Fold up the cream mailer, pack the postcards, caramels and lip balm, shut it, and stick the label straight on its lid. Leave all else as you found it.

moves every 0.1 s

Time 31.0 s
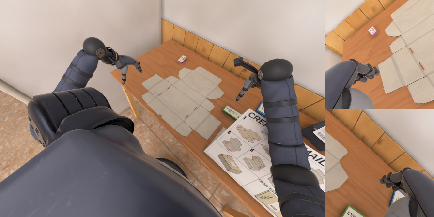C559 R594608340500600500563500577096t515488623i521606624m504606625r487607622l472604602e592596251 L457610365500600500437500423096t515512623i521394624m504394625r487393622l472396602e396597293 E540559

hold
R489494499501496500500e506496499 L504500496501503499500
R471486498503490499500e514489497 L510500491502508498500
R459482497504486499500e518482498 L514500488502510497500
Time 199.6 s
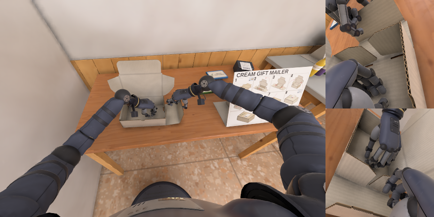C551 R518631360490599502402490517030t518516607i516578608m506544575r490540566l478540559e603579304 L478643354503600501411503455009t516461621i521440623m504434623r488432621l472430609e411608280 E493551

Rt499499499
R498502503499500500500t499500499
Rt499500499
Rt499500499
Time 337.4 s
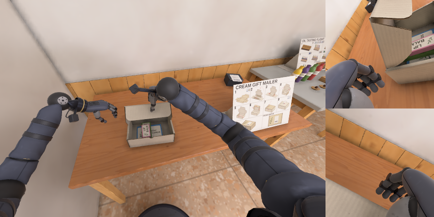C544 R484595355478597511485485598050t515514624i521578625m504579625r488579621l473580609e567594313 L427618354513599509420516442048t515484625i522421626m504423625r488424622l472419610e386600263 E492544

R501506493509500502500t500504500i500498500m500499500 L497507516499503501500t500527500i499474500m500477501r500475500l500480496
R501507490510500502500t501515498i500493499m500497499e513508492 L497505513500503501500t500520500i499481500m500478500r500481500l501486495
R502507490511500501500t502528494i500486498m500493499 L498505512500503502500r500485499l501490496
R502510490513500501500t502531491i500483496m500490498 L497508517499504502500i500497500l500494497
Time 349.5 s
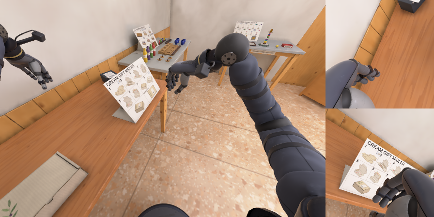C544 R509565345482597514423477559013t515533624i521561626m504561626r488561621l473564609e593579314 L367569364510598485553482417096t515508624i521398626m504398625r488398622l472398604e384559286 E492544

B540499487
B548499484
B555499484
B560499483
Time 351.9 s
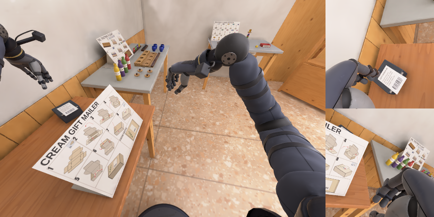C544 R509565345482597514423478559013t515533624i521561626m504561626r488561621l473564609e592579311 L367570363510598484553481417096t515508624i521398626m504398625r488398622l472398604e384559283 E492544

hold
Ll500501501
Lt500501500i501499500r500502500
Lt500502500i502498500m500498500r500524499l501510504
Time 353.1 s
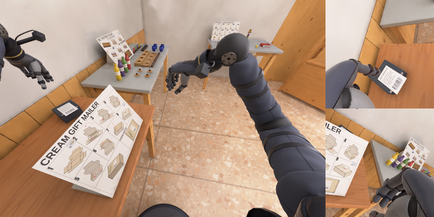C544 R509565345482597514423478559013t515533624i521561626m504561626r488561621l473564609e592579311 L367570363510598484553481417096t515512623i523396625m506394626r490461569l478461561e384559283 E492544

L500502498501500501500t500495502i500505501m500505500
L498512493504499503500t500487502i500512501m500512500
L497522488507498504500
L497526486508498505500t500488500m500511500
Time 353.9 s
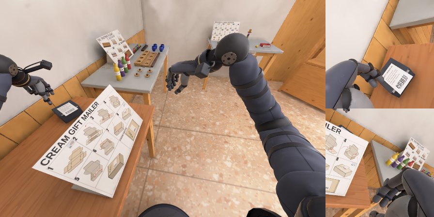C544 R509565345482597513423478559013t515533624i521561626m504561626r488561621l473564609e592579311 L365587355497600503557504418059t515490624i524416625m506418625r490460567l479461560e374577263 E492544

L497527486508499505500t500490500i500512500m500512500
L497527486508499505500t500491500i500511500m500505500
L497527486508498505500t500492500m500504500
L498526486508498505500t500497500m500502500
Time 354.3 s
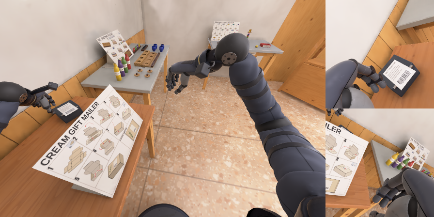C544 R509565345482597513423478559013t515533624i521561626m504561626r488561621l473564609e592579311 L363597350490599513558517420037t515480625i524428626m506428625r490460567l479461560e370584248 E492544

L498526486508498506500t500500499i500502500m500501500
L497527486508498506500t501495499i500503499m500503499r500499499l500500499e494501469
L498524488507499505500t500498500i500500499m500501500r500500499l500501500
L499514493504500503500i500499500l500501500
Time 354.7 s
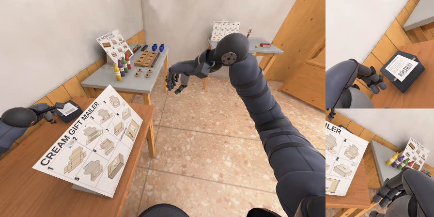C544 R509565345482597513423478559013t515533624i521561626m504561626r488561621l473564609e592579311 L362610344480594526557533425029t515475624i524432625m506431625r490460566l479461559e368585235 E492544

Ll500500501
L500500500
hold
hold
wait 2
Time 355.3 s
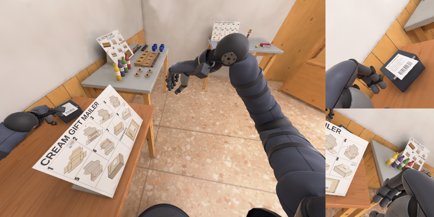C544 R509565345482597514423478559013t515533624i521561626m504561626r488561621l473564609e592579311 L362611344479594527557534425031t515476624i524430626m506430625r490460566l479461560e367585234 E492544

L500499499
hold
hold
L500501501501500500500
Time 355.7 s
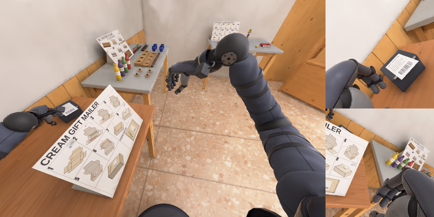C544 R509565345482597514423478559013t515533624i521561626m504561626r488561621l473564609e592579311 L362610343479594527557534425031t515476624i524430626m506430625r490460566l479461560e367584233 E492544

L501506508507499503500
L502512514513498506500
L503515517515498508500
L503515517516497508500
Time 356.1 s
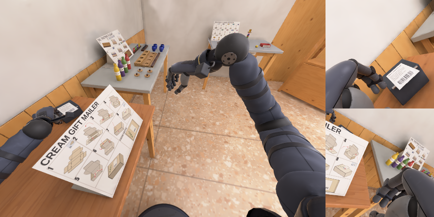C544 R509565345482597514423478559013t515533624i521561626m504561626r488561621l473564609e592579311 L362615350470585543555552435031t515476624i524430626m506430625r490460566l479461560e371592234 E492544

L503514517516497508500
L502514517516498508500
L502515517516498508500e524529507
L502515517516498508500
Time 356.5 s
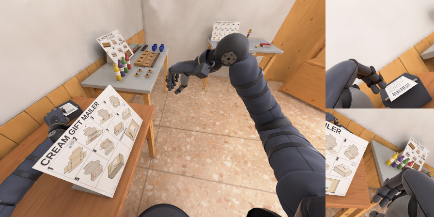C544 R509565345482597514423478559013t515533624i521561626m504561626r488561621l473564609e592579311 L363621358459568560550572452031t515476624i524430626m506430625r490460566l479461560e381606237 E492544

L502515517516498509500
L502515517515497508500
L501513517513498507500
L499510516511499506500
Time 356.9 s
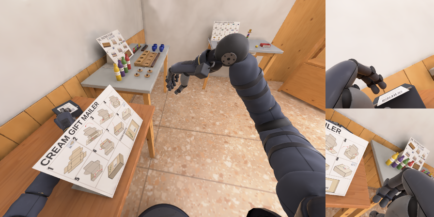C544 R509565345482597514423478559013t515533624i521561626m504561626r488561621l473564609e592579311 L362627366450550571542586470031t515476624i524430626m506430625r490460566l479461560e393616243 E492544

L495507514507499504500
L492505513504499502500
L490503512
L489502511
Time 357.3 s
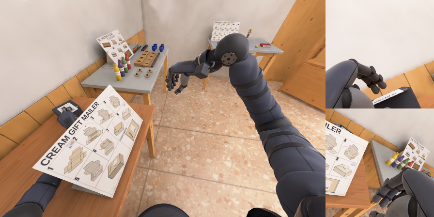C544 R509565345482597514423478559013t515533624i521561626m504561626r488561621l473564609e592579311 L359629372448544573540588475031t515476624i524430626m506430625r490460566l479461560e397616251 E492544

L488501511
L489502510
L493501506
L498500502
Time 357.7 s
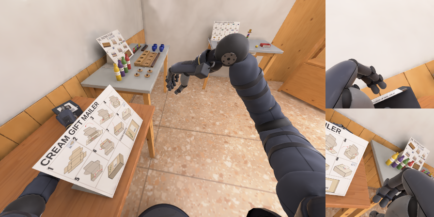C544 R509565345482597514423478559013t515533624i521561626m504561626r488561621l473564609e592579311 L355629376448544573540588475031t515476624i524430626m506430625r490460566l479461560e397614256 E492544

hold
hold
L500499500t500495500i500505500m500504500
Li500506500m500505500
L500498500t500495500i500506500m500505500
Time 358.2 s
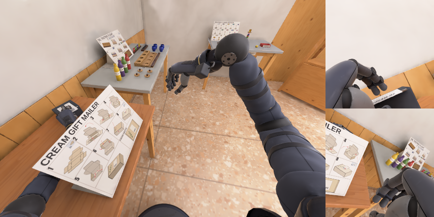C544 R509565345482597514423478559013t515533624i521561626m504561626r488561621l473564609e592579311 L355629376448544573540588475023t515472624i524435626m506434625r490460566l479461560e397614256 E492544

L500497500t500495500i500506500m500505500
L499497500t500496500i500506500m500505500
L499497500t500496500i500506500m500505500
L500497500t500495500i500506500m500505500
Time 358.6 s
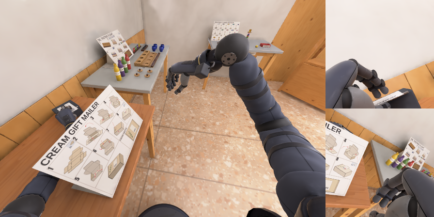C544 R509565345482597514423478559013t515533624i521561626m504561626r488561621l473564609e592579311 L355628376448544573540588475012t515467625i524442626m506440625r490460566l479461560e396614256 E492544

L500497500t500495500i500506500m500505500
L499497500t500495500i500506500m500505500
Lt500495500i500506500m500505500
L500498500t500495500m500505500
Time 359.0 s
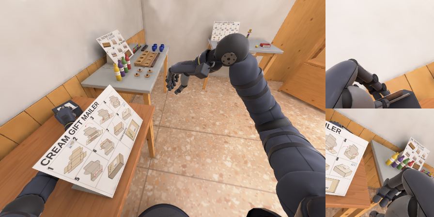C544 R509565345482597514423478559013t515533624i521561626m504561626r488561621l473564609e592579311 L355627376448544573540588475000t515462625i524448626m506446626r490460566l479461560e396614256 E492544

Lt500495500m500504500
L500499500t501492497i498506498m500503498l500500499
L500498500t501484493i497509496m500506495r500500497l500500497
L499494501t502478490i496512495m499509494l501500497
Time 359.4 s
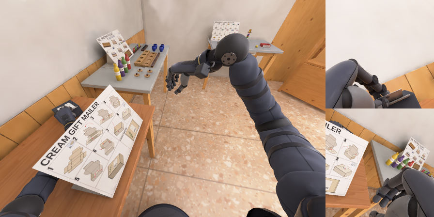C544 R509565345482597513423478559013t515533624i521561626m504561626r488561621l473564609e593579311 L355626376448545573540588475000t515460624i524449626m507448625r490460564l479461558e396614255 E492544

L498487501t502479491r500500497
L498482501i497512495r500500497l501499497
L497480502
L497477502m500509496r500500497
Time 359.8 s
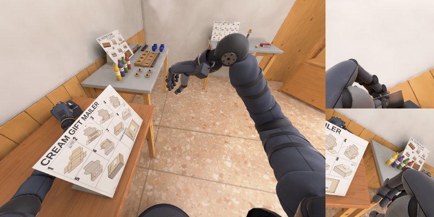C544 R509565345482597514423478559013t515533624i521561626m504561626r488561621l473564609e592579311 L353618377448545573540588475000t514459624i524450625m506448624r490460561l479460555e395613256 E492544

L497473501i497511496r500500497l500500498
L500468500l500500498e490493498
L504463498500501500500e488492496
L509461493500504500500r500499498l500499498e485491490
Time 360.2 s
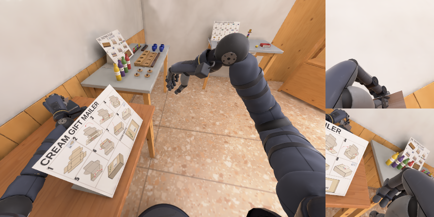C544 R509565345482597513423478559013t515533624i521561626m504561626r488561621l473564609e592579311 L354605377449545573540588474000t515460624i524451625m507448625r490460558l479460553e391610254 E492544

L514460488501508500500e481489483
L520460484501512500500e476485477
L525461481500515500500t503479491i497509496r499499499l500499499e472480473
L527461480500517500500e471474473
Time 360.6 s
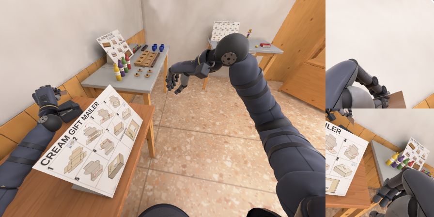C544 R509565345482597513423478559013t515533624i521561626m504561626r488561621l473564609e592579311 L363588371462544581535588469000t515459624i524451625m507448625r490459557l478459551e381603245 E492544

L528462480500517500500e472469474
L528462480500517500500i497510496r500498500e474466476
L525464482500516500500e477465479
L515478489500510500500
